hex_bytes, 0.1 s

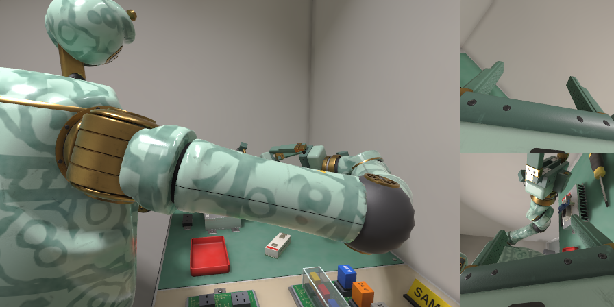R 134 184 710, -75 12 65, 37 90 25, 110. L 187 196 884, 90 -10 43, 31 -55 -77, 110. Base. Camera 388, -1 19 98, 100 3 0

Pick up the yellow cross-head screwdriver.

80080080080080080000071576182991F6FF7B6000800800800
